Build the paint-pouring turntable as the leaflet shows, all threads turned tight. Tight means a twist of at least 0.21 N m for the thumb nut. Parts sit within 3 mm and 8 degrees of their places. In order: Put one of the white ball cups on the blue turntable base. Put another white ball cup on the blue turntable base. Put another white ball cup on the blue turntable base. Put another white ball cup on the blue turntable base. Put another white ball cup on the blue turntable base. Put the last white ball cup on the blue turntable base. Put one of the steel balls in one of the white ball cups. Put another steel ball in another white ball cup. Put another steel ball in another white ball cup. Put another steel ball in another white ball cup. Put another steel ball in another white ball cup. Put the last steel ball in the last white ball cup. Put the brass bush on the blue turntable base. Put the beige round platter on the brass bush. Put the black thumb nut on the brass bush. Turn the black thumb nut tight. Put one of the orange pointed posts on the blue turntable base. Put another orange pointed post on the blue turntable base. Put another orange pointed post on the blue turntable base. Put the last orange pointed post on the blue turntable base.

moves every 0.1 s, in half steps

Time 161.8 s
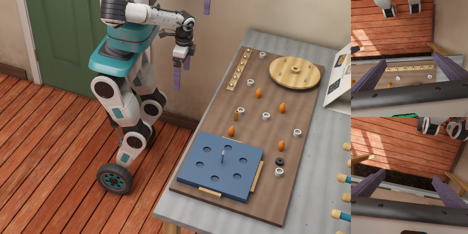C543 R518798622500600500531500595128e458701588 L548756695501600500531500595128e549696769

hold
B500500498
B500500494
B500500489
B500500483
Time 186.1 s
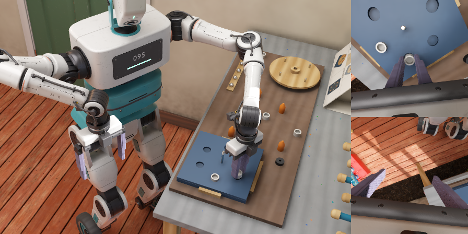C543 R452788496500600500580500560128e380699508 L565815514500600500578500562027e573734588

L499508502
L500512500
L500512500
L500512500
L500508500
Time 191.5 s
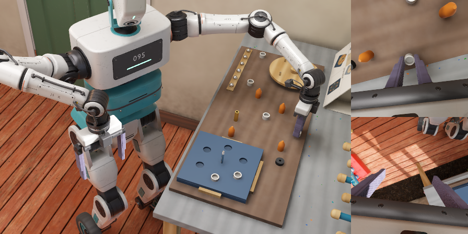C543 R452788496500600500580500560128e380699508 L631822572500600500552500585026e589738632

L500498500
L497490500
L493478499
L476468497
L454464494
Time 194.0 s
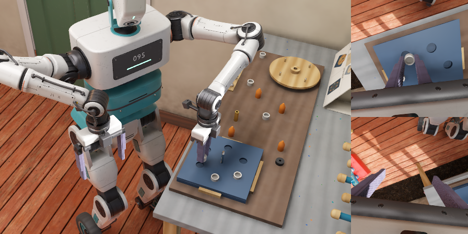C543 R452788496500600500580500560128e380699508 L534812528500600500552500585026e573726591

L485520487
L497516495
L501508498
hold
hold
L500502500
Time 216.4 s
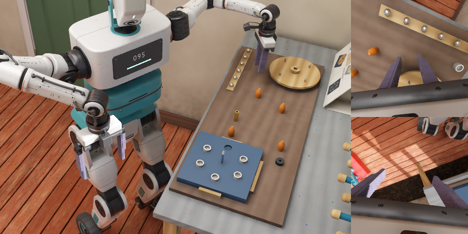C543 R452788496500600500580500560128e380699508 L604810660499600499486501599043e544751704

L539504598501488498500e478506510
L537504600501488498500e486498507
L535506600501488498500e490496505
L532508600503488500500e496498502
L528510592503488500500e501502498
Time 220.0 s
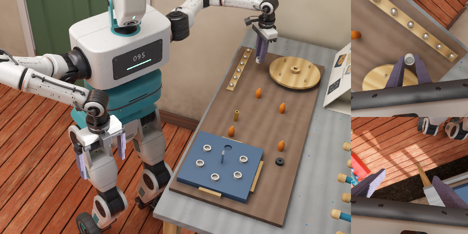C543 R452788496500600500580500560128e380699508 L606809673501600501465500594026e539752706

L461496393e532498485
L461496393e536500484
L461494393
L459496395
L461496396
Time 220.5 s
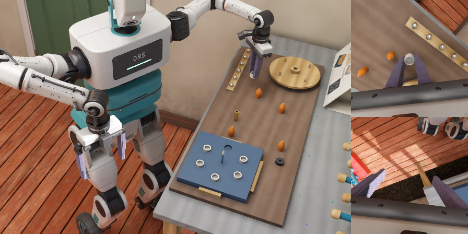C543 R452788496500600500580500560128e380699508 L595807644501600501465500594026e550751701

L462496395
L462494395499500502500
L461494396
L459494395
L462496395499500502500
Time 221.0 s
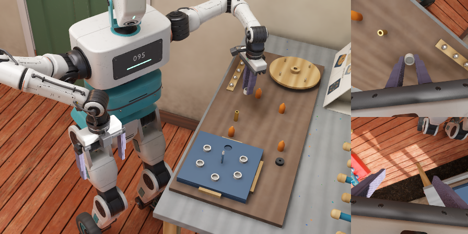C543 R452788496500600500580500560128e380699508 L585806615501600501465499594026e569745685

L461496396
L461494396
L462494395e549474399
L462496395e541470393
L462496395
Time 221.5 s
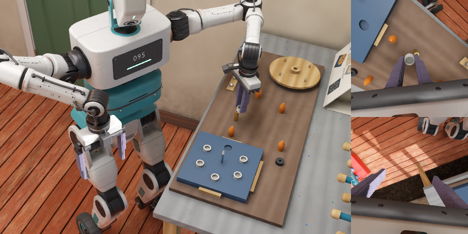C543 R452788496500600500580500560128e380699508 L573804583500600501465499594026e585738657

L461498396
L461502396
L462510398
L466522409
L474530424
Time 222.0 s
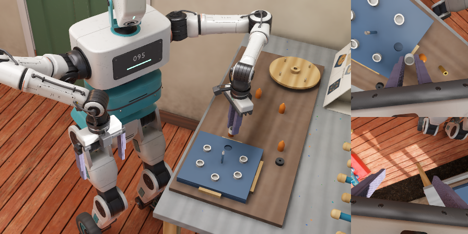C543 R452788496500600500580500560128e380699508 L563806556500600501465499594026e588736626

L483538450e492504448
L490540472e495506472
L496530486e499514489
L498518496e500510494
L500508500
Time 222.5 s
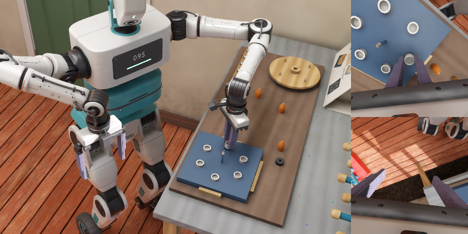C543 R452787496500600500580500560128e381698508 L560815548500600500465500594026e587738618

hold
hold
L502502501
L502504501
L500508500
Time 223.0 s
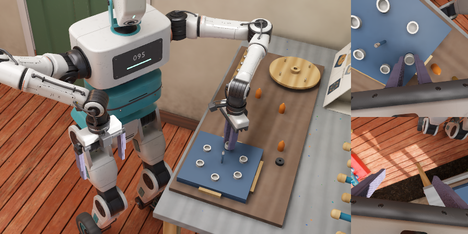C543 R452788496500600500580500560128e381699508 L560816548500600500465500594026e587739618

L500510500
L500512500
L500510500
L500508500
L500506500
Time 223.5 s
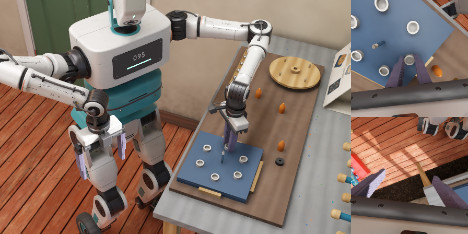C543 R452788496500600500580500560128e381699508 L560818548500600500465500594026e587740618

hold
hold
L500502500500500500514
L500500500
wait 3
L500498500
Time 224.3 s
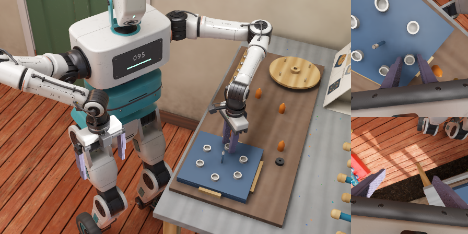C543 R452788496500600500580500560128e381699508 L560818548500600500465500594040e587740618

L500496500
L502490501
L502476504
L506460511
L518454534
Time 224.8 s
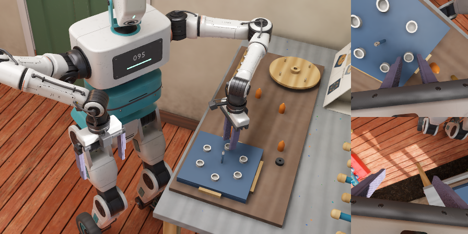C543 R452788496500600500580500560128e381699508 L561814549500600500465500594040e587738619

L529456560500500500494
L538468584
L540482597
L539496601
L535504603
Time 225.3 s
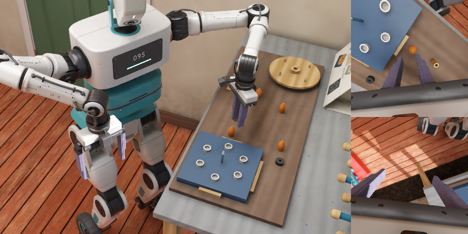C543 R452788496500600500580500560128e380699508 L570806572500600499465501594034e588738645

L529508606
L524510606
L518512607
L515512607
L511512608e430524601
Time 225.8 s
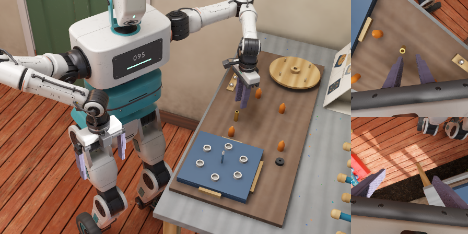C543 R452788496500600500580500560128e380699508 L577809601500600499465501594034e576743676

L505512609e420532597
L500512609
L497512606
L493512598
L490510587
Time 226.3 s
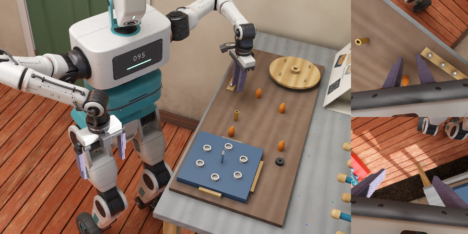C543 R452788496500600500580500560128e380699508 L576812630500600499465501594034e551750701

L490510571e422510540
L492512554e441510525
L495512533e464506514
L498512514
L500508506
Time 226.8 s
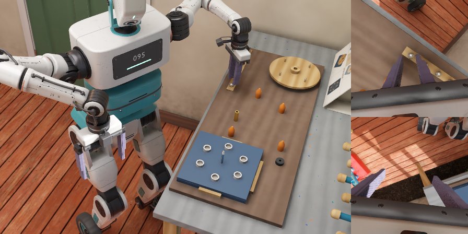C543 R452787496500600500580500560128e380699508 L574815642500600500465500594034e536752707

hold
hold
hold
L496510502
L493520502
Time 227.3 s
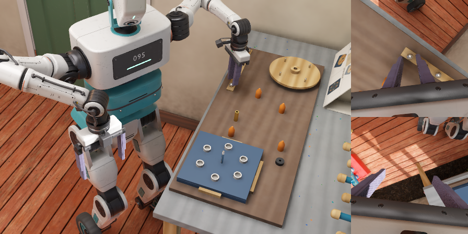C543 R452788496500600500580500560128e380699508 L574817643500600500465500594034e536751707

L496526502
L497526500500500500488
L500518500
L500510500
L500504500
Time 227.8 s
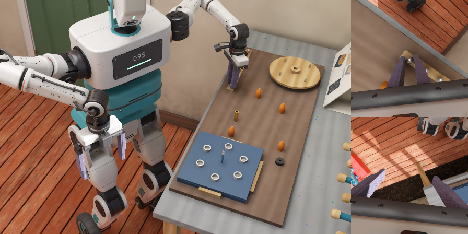C543 R452788496500600500580500560128e380699508 L573822643500600500465500594023e535751707

hold
L500500500500500500488
hold
L500498500
L501488498e500508500
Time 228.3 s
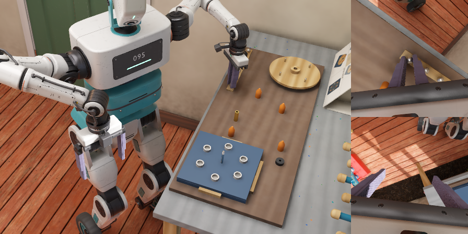C543 R452788496500600500580500560128e380699508 L573821643500600500465500594018e535751707

L501478493
L501468472
L500462449
L499464422
L500468404
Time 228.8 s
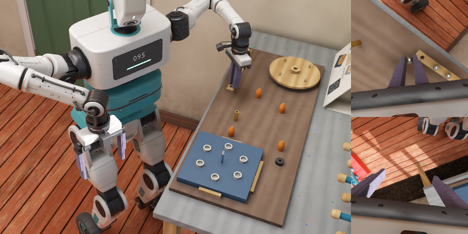C543 R452788496500600500580500560128e380699508 L574812629500600501465500594018e547750702

L498472397
L495474394
L493476393
L490476393
L488476396
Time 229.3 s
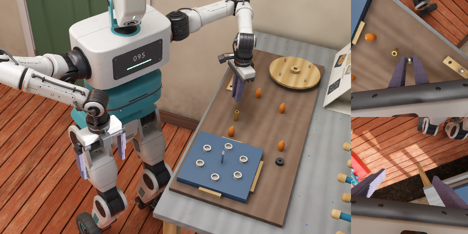C543 R452788496500600500580500560128e380699508 L572806603500600501465499594018e575743678

L485476396e556468394
L483476395
L483474395
L479478396
L476478397
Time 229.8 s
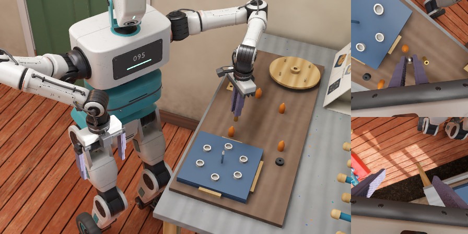C543 R452788496500600500580500560128e381699508 L567799572500600501465499594018e587735647

L474478397
L472480398
L469484398e488478396
L468488397e479478396
L465490397
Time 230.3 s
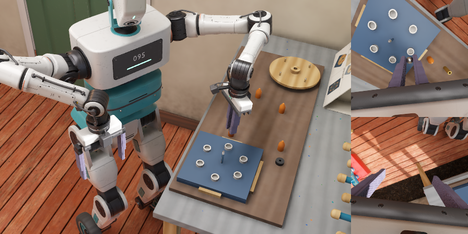C543 R452788496500600500580500560128e381699508 L559794544500600501465499594018e585729617

L462496398
L461506399
L460518403
L462536410
L464554420
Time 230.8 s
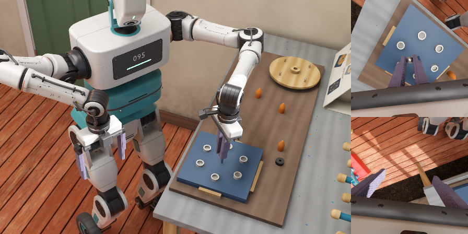C543 R452788496500600500580500560128e381699508 L548799518500600501465499594018e574731590

L475568443
L487570467
L496562486
L500548497
L500530500
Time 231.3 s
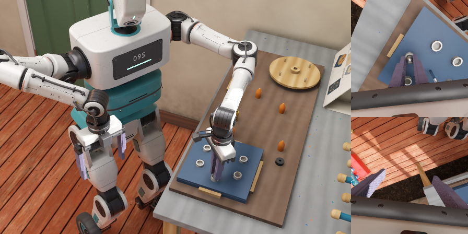C543 R452788496500600500580500560128e380699508 L545815511500600500465500594018e569739582

L500516500
hold
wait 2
L500498500500500500514
hold
L500498500
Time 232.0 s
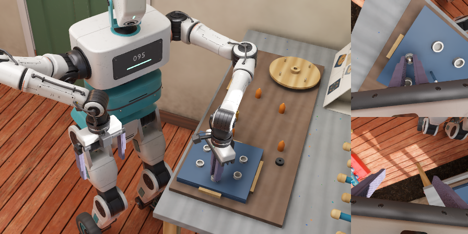C543 R452788496500600500580500560128e380699508 L545816511500600500465500594019e569740582

hold
hold
L500498500
L500496500
L500490500
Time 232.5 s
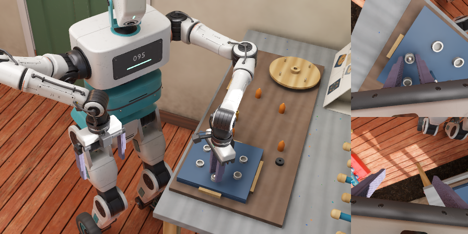C543 R452788496500600500580500560128e380699508 L545815511500600500465500594032e569740582

L502476501
L503458505
L508440518
L516430533e520458531
L526442558
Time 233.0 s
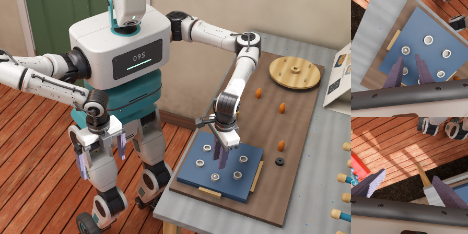C543 R452788496500600500580500560128e380699508 L547803515500600499465501594032e572733586

L536460580
L541484592502500501500
L543500596
L539510598
L537512600
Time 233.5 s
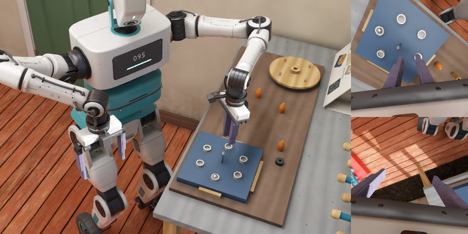C543 R452788496500600500580500560128e380699508 L557799539500600499465501594032e584731610

L537514600
L535514600e518510601
L532516600e509508601
L530514599
L529512600
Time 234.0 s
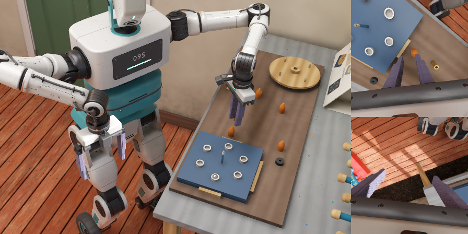C543 R452788496500600500580500560128e380699508 L567803569500600499465501594032e588734639

L528514602
L525514602
L522514602
L522514602
L521512604
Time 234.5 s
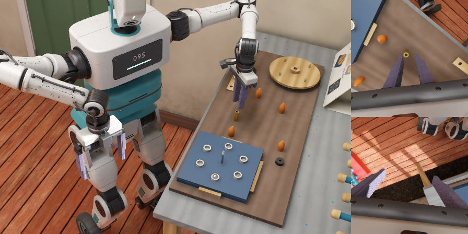C543 R452788496500600500580500560128e380699508 L574807597500600499465501594032e580741670

L518512604
L516512602
L514512603e416530589
L512514604e410534578
L512514604
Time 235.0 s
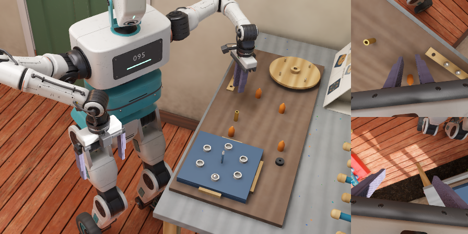C543 R452788496500600500580500560128e380699508 L577810626500600499465500594032e558750696

L509512604
L507512604
L505514603e401516540
L506518590
L503526572
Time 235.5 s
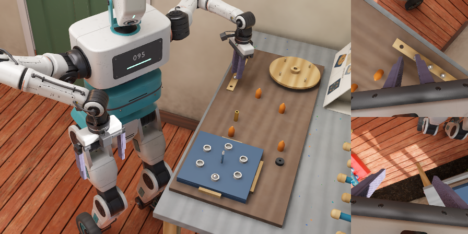C543 R452788496500600500580500560128e381698508 L579814652500600500465500594032e531754708

L501534541
L499538513e486508504
L500530500e496510502
L501516498e497502503
L500506500
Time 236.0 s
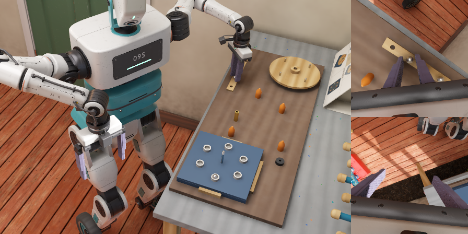C543 R452788496500600500580500560128e380699508 L579822656500600500465500594032e526755709

hold
hold
L500500500498500499490
L500500500498500499478
hold
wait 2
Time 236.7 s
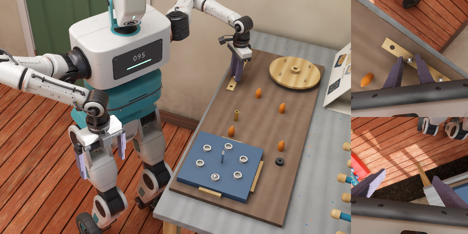C543 R452788496500600500580500560128e380699508 L579822656500600500465500594032e526755709

hold
hold
hold
hold
L500498500
L500488497
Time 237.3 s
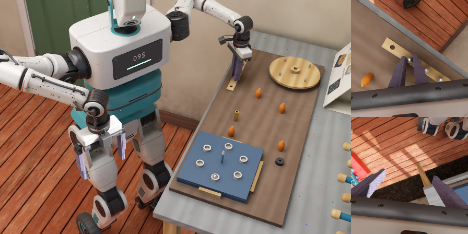C543 R452788496500600500580500560128e380699508 L579822656500600500465500594018e526755709

L499478492
L503472473
L507470447e556500485
L509472420e586494472
L509478402e602486462
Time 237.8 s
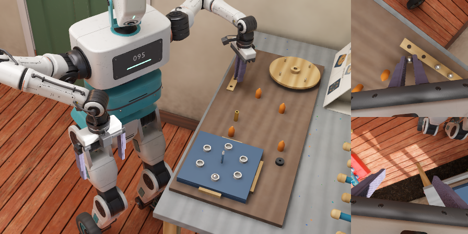C543 R452788496500600500580500560128e380699508 L580814642500600500465500594018e537753706

L509484393e607484451
L507486392e605484438
L505488392499500502500
L502488392
L499488390
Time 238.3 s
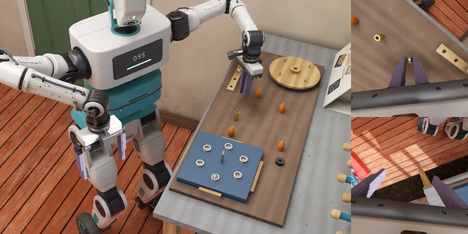C543 R452788496500600500580500560128e380699508 L582810612500600501465499594018e566747688

L497488391
L496488393
L495486391
L492486391
L489488392e536472393
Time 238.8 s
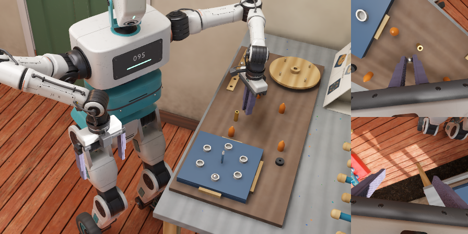C543 R452788496500600500580500560128e380699508 L580807583499600500465499594018e584740660

L488488393e526472392
L485486393e516474391
L482488393
L482488393
L479488394
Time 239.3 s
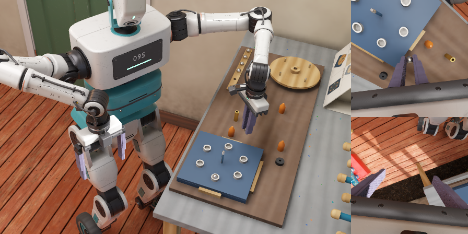C543 R452788496500600500580500560128e380699508 L576804556500600501465499594018e588733630

L476490394
L473494394
L472498395498500499500
L471508397
L471518403
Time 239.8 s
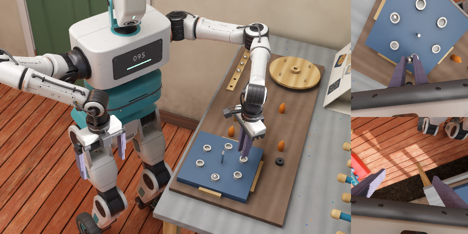C543 R452788496500600500580500560128e381699508 L568803525499600501465499594018e581733601

L477536421
L484548443
L491552471
L498546490e495514493
L503530500
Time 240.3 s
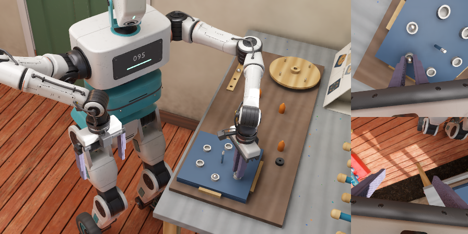C543 R452788496500600500580500560128e380699508 L565815514500600500465500594018e574739588

L502514501
hold
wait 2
L500500500500500500514
L500498500
hold
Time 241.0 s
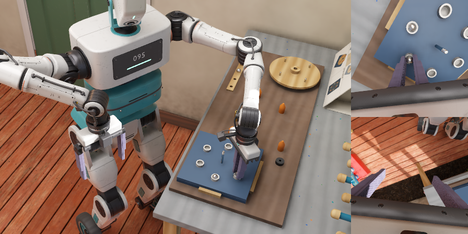C543 R452788496500600500580500560128e380699508 L565816514500600500465500594026e574739588

L500498500
hold
L500498500
L500496500
L500492500
L502476504
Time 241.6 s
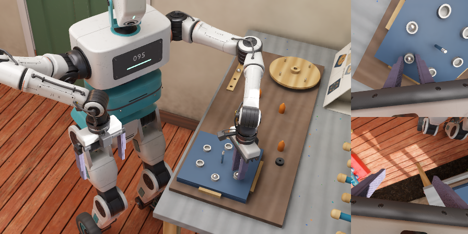C543 R452788496500600500580500560128e380699508 L565815514500600500465500594032e574739588

L502462513
L505454539
L508458566
L513470588
L512482601
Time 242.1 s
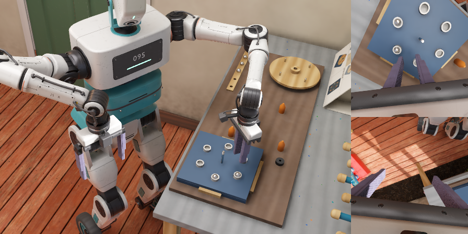C543 R452788496500600500580500560128e380699508 L566805527500600499465501594032e581733602

L514492605
L514500605
L512504607
L512506607
L512506607
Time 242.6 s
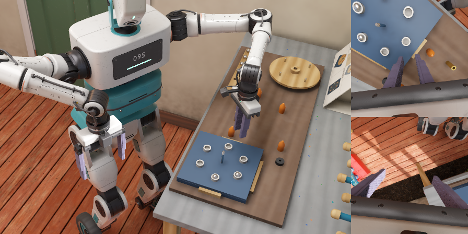C543 R452788496500600500580500560128e380699508 L570804556500600499465501594032e588734630

L515506607
L515506607
L514506605
L514506605
L514506605
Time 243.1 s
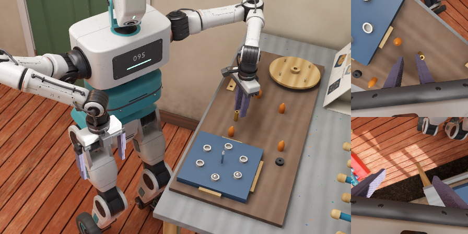C543 R452788496500600500580500560128e380699508 L574806585500600499465501594032e584739660

L514506605
L514504605
L514504605
L514506605e423536587
L512506604e417542579
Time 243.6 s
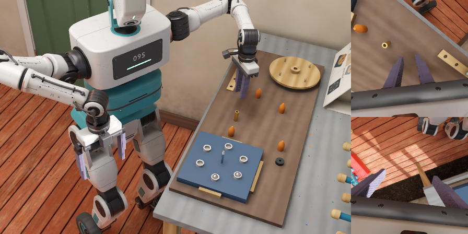C543 R452788496500600500580500560128e380699508 L577807614500600499465501594032e566747689

L512506604
L514506605
L514506605e407510554
L517506605e407498548
L515506604e412484540
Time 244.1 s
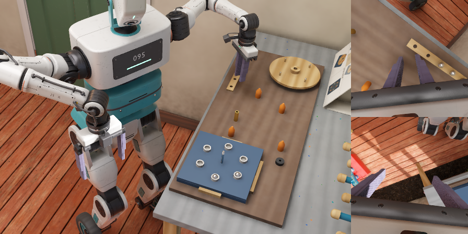C543 R452788496500600500580500560128e380699508 L581809643500600499465501594032e540753705

L515508604e420472531
L514512603e428484522
L513524586
L510538565
L506544535
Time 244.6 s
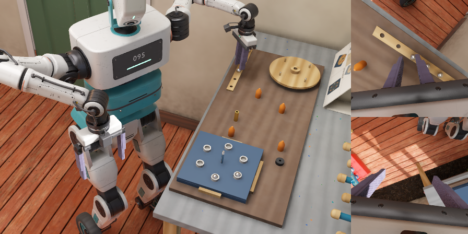C543 R452788496500600500580500560128e380699508 L584813666499600499465500594032e523750710

L501542511e492510501
L500530500
L501516498
L500508500
L500502500
